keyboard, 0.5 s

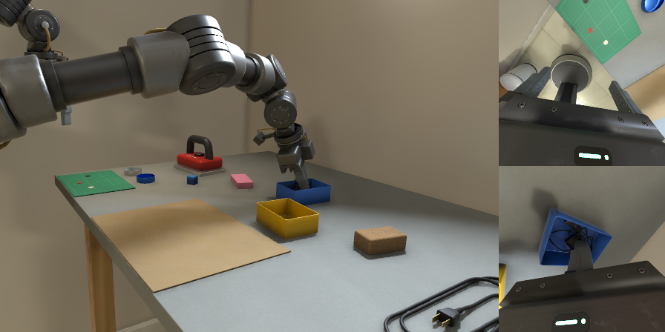R 141 264 939, 34 91 26, 30 -36 88, 0. L -481 120 953, 0 100 0, 93 0 -37, 110. Camera 1153, 1 23 97, 100 -3 0

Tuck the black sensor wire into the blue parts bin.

R> d1 f2 w1 i20 e53 j15
